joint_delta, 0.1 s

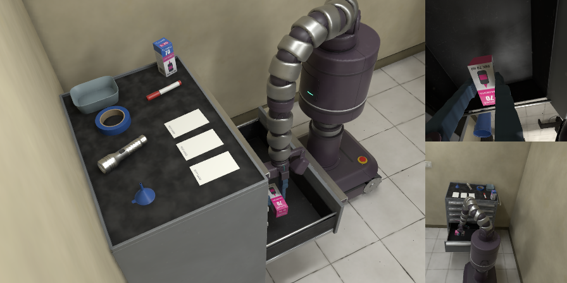R joints -49 26 19 23 30 1 -103, 442 297 514, 4 18 -98, -99 11 -2, 47. Torso joints 112. Camera 988 1085 1910, -23 -63 -74, -90 42 -8

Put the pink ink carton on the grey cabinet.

R616470419528504495605491
